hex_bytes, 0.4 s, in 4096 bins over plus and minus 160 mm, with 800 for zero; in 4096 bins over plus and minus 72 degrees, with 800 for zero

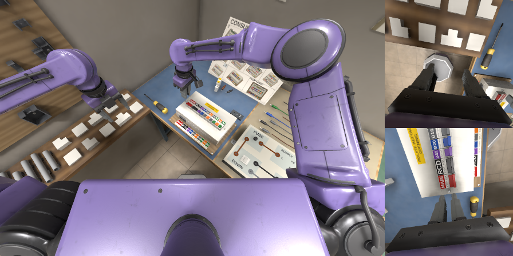R -32 488 424, 0 100 0, -63 0 -78, 16. L -299 434 284, 1 100 0, 66 0 75, 69. Base. Head 0 64. Camera 618, 0 90 44, 100 0 0

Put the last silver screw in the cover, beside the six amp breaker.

A446F27BF8007FA4CECD9800800800800800800448800800800800800
